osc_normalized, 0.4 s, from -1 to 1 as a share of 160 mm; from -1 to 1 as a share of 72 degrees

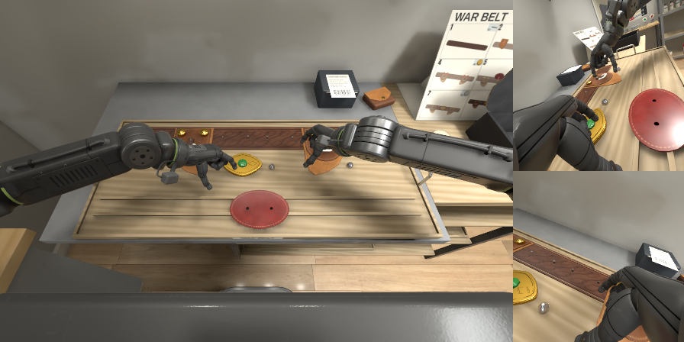R 478 -128 77, -3 42 -91, 100 0 -3, 45, tips 13 0 105, 13 78 105, 5 37 62, -8 34 55, -18 33 50. L 409 86 68, -17 -30 -94, -64 76 -12, 46, tips 13 1 105, 13 -79 105, 5 -37 62, -8 -34 55, -18 -33 50. Base. Head 0 58. Camera 123 0 551, 53 0 -85, 0 -100 0

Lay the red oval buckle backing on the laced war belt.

[-0.318, 0.125, -0.040, 0.082, -0.013, 0.079, -0.10, 0.000, 0.000, 0.000, 0.000, 0.000, 0.000, 0.000, 0.000, 0.000, 0.000, 0.000, 0.000, 0.000, 0.000, 0.000, -0.149, -0.056, -0.045, -0.055, 0.072, 0.201, -0.13, 0.000, 0.000, 0.000, 0.000, 0.000, 0.000, 0.000, 0.000, 0.000, 0.000, 0.000, 0.000, 0.000, 0.000, 0.000, 0.000, 0.000, 0.000, 0.000, 0.000]
